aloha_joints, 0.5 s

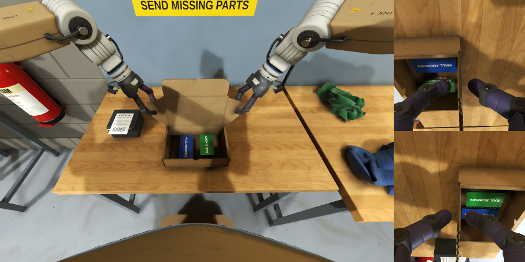R joints 112 21 -123 73 -47 39 -27, 497 -147 175, -1 42 -91, -100 -1 0, 15, tips 0 -17 145, 0 14 145. L joints 102 24 -101 68 -69 28 -40, 494 157 175, 0 -42 -91, 100 1 0, 19, tips 0 18 145, 0 -17 145. Torso joints 498. Base. Head 0 53. Camera 98 0 559, 60 0 -80, 0 -100 0
[1.781, 0.426, -1.758, 1.191, -1.200, 0.495, -0.692, 0.15, 0.000, 0.018, 0.145, 0.000, -0.017, 0.145, 1.947, 0.366, -2.140, 1.273, -0.820, 0.679, -0.465, 0.12, 0.000, -0.017, 0.145, 0.000, 0.014, 0.145, 0.498, 0.000, 0.000, 0.000, 0.001, 0.918]

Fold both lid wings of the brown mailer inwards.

[1.781, 0.429, -1.757, 1.192, -1.199, 0.496, -0.693, 0.16, 0.000, 0.019, 0.146, 0.000, -0.018, 0.147, 1.946, 0.368, -2.141, 1.271, -0.819, 0.681, -0.469, 0.16, 0.000, -0.019, 0.146, 0.000, 0.018, 0.146, 0.498, 0.000, 0.000, 0.000, 0.001, 0.918]
